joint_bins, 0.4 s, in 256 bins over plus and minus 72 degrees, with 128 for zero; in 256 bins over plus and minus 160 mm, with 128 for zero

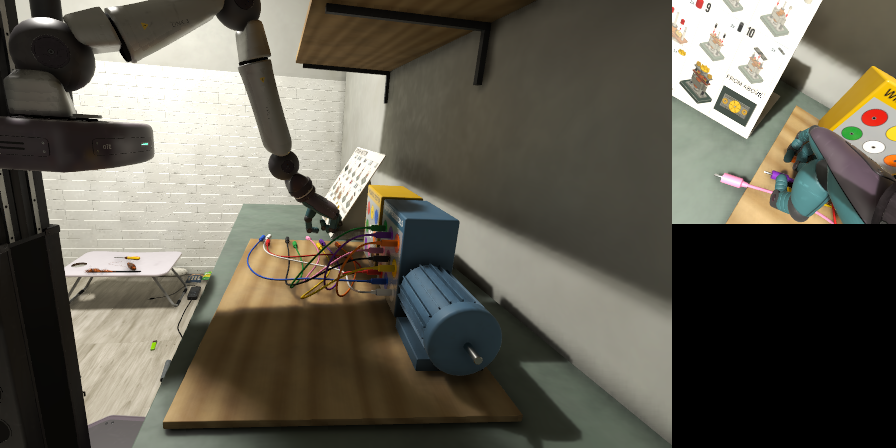R joints -33 65 -1 97 9 -20 17, 525 307 860, -3 20 -98, 98 19 1, 9, tips 18 30 106, 18 64 108, 7 44 74, -10 40 66, -21 39 59. Torso joints 829. Base. Camera 557 -652 1154, 0 97 -26, 100 1 6

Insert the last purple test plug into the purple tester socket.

128 128 128 128 128 128 128 24 128 128 128 128 128 128 128 128 128 128 128 128 128 128 128 128 128 128 128
